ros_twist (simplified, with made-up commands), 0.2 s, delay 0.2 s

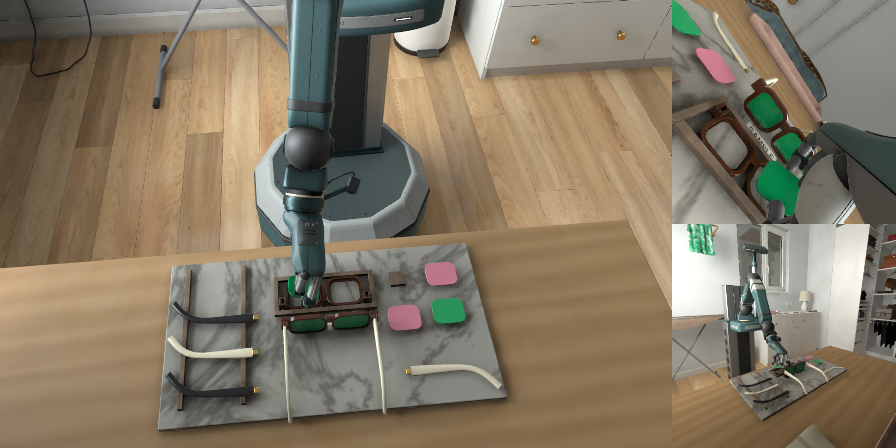R 705 -162 30, 16 -23 -96, 99 -1 16, 24, tips 17 20 106, 16 74 107, 6 44 65. Base. Camera 1157 -162 846, -58 7 -81, 13 99 0

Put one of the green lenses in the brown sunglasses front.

twist: {linear: {x: 0.007, y: 0.003, z: -0.012}, angular: {x: -0.07, y: 0.01, z: 0.06}}
gripper: {position: 0.009}
thumb: {thumb_x: 0.000, thumb_y: 0.000, thumb_z: 0.000}
index: {index_x: 0.000, index_y: 0.000, index_z: 0.000}
middle: {middle_x: 0.000, middle_y: 0.000, middle_z: 0.000}
cmd_vel: {linear: {x: 0.000, y: 0.000}, angular: {z: 0.00}}
